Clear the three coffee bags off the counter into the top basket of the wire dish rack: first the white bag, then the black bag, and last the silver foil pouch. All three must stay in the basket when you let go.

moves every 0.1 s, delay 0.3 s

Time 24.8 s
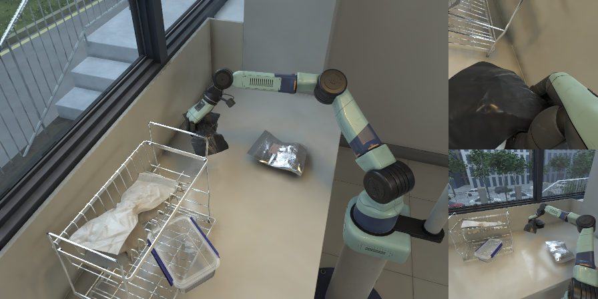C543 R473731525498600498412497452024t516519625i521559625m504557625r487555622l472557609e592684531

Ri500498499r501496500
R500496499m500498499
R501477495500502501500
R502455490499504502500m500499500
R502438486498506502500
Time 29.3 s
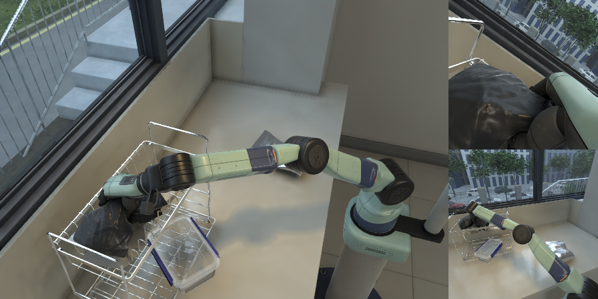C543 R424692401463593498409464522023t516519625i521558625m504556626r488551623l472554610e553679439

R500501499t499505500i500500501m500501500r500501500l500499500
R501500499t499496501i500512502m500514502r499514502l497512502
R502500499t499483501i500530502m500530502r499535502l497532500
R503499499t499477500i500537499m500539500r500544499l499536497
Rt499479498i500532496r501533497l502530494
Rt500490498m500516497
Ri500505499l502508496
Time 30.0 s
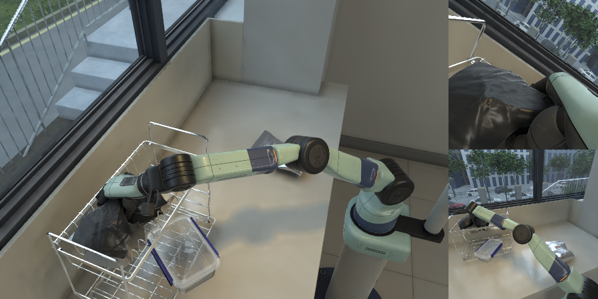C543 R424692401463593498409464522066t515504626i521585628m504583628r487583625l469583611e553678439

Ri500499501
Ri500497501
Rl500503499
R502495499t500492498i500508497m501510498r500511498l499510494
R505484499t500483493i500518491m501519492r500523490l499521485
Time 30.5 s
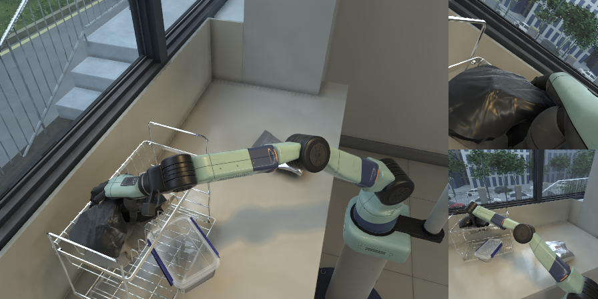C543 R425692401462593498409464522091t515494624i521600625m503599625r488599622l473597606e554678440

R510470500500501501500t501475487i499525485m500525486r500524486l498522482e504494499
R516458504499502501500t500478485m500518488
R522453511499505501500t497487489i500514490m500512491r500508493l498508492
R527452521500507499500t499495494m500507495r500507495l499505495
R532456531500510498500t500498497m500504497
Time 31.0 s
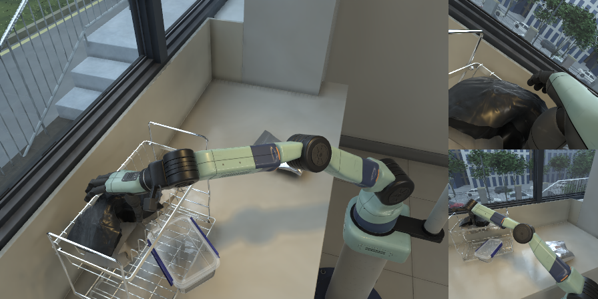C543 R429682401462592498410463523096t516467610i521625611m504625612r487625609l470621587e555676439

R534463540500512496500i500501499
R536472546500513496500
R537481550500514495500
R539487553500515495500
R539492553500516495500e533470529
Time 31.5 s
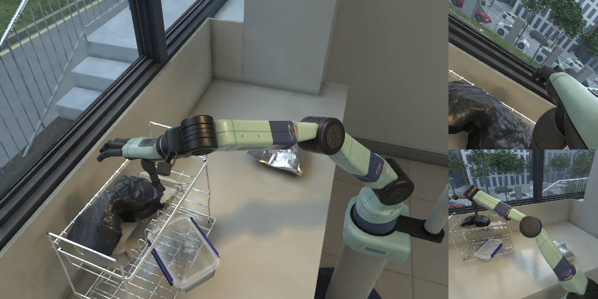C543 R441666414464593503413466536096t515464606i521630607m504631608r487631605l470624585e565662446

R540496552500517496500e534473527
R541500551499518496500
R542502550499519496500
R542504551498519495500
R542506550498519495500
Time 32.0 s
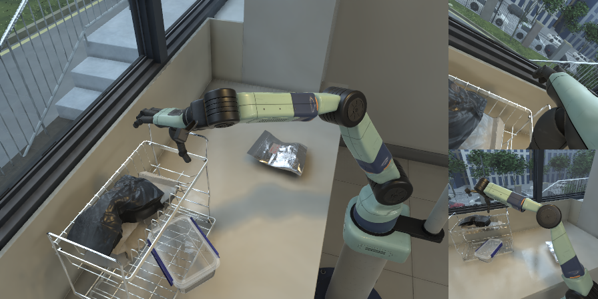C543 R459662437471595510423471556096t515464606i521630607m504631608r487631605l470624585e580649458

R543508550498520496500
R542511549498520496500
R541514550498521496500
R539520549498521496500
R538526547497521496500
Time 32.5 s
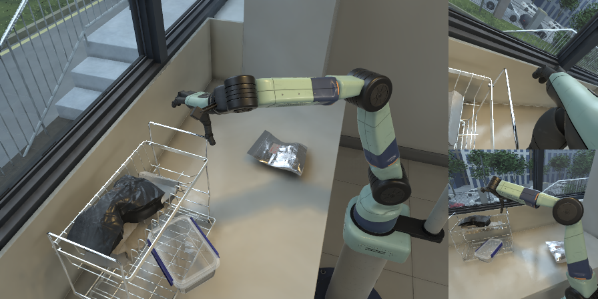C543 R479665459480597513441477578096t515464606i521630607m504631608r487631605l470624585e597640463

R537531545497521496500
R535535544497521496500
R534538542497520497500e515497505
R534540541497520497500
R534541540496520498500
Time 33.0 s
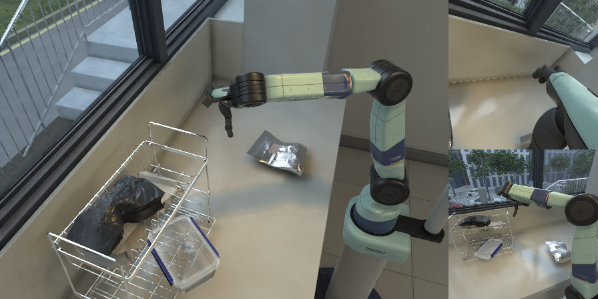C543 R496677479489598514468484593096t515464606i521630607m504631608r487631605l470624585e608637464

R534541540496520498500
R534541540496520498500
R535541540496519498500
R534542539496518498500
R534542539497518499500
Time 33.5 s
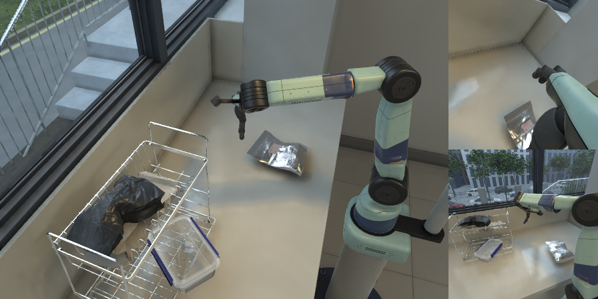C543 R512695496496599510497490599096t515464606i521630607m504631608r487631605l470624585e613636466

R534543538497517499500
R534543538497516499500
R534544538497516499500
R534544538497515500500
R533545537497514500500
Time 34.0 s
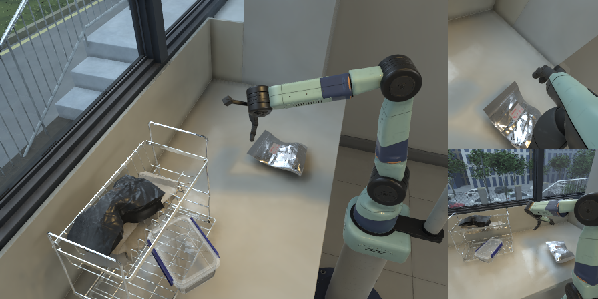C543 R527713513499600505524495597096t515464606i521630607m504631608r487631605l470624585e614636467

R533545537498512500500
R532547535498511500500
R531548534499508500500e491505518
R527548530499506500500
R521544523
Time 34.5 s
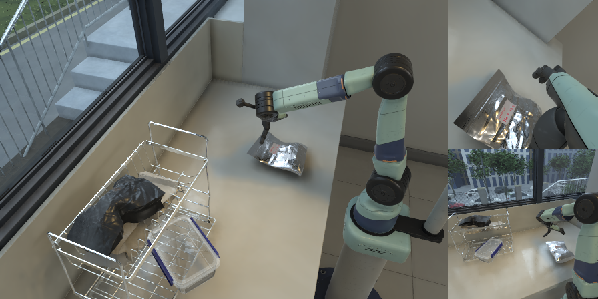C543 R542733529500600501543499590096t515464606i521630607m504631608r487631605l470624585e612637472

R514535515
R507520507
R503508503
hold
hold
